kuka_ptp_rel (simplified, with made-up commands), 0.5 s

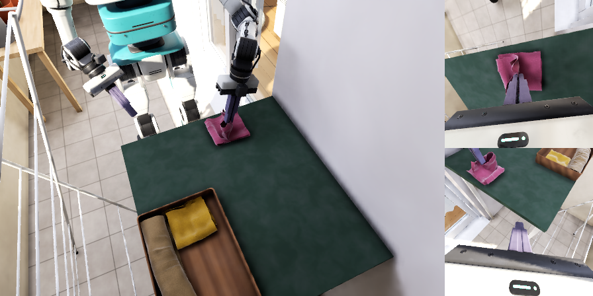R joints -6 11 -7 137 23 -91 -8, 413 -142 71, 54 35 -77, 49 -87 -5, 0. L joints 48 25 -37 79 56 -94 -152, 564 168 52, 11 -28 -96, 5 96 -27, 4. Torso joints 377. Base. Camera 1157 -74 784, -54 19 -82, 38 92 -3

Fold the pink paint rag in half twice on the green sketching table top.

L: PTP_REL {A1 -0.77, A2 0.89, A3 0.23, A4 -0.68, A5 0.22, A6 1.02, A7 -1.44}
L: GRIP(5.8)
